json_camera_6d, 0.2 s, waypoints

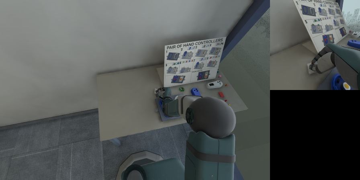R 167 2 849, -48 -14 86, 75 -57 33, 0, tips 15 35 124, 16 56 125, 6 44 71. Base. Head 77 60. Camera 764, 0 -50 -87
{"arm": {"position": [0.167, 0.002, 0.849], "rotation": [-0.448, -0.807, -0.386, 0.751, -0.573, 0.326], "gripper": 0.000, "thumb": [0.015, 0.035, 0.124], "index": [0.016, 0.056, 0.125], "middle": [0.006, 0.044, 0.071]}, "base": [0.000, 0.000, 0.000], "head": [1.349, 1.051]}

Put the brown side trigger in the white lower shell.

{"arm": {"position": [0.167, 0.001, 0.848], "rotation": [-0.497, -0.801, -0.334, 0.728, -0.594, 0.342], "gripper": 0.000, "thumb": [0.016, 0.037, 0.124], "index": [0.016, 0.055, 0.124], "middle": [0.006, 0.044, 0.070]}, "base": [0.000, 0.000, 0.000], "head": [1.349, 1.051]}
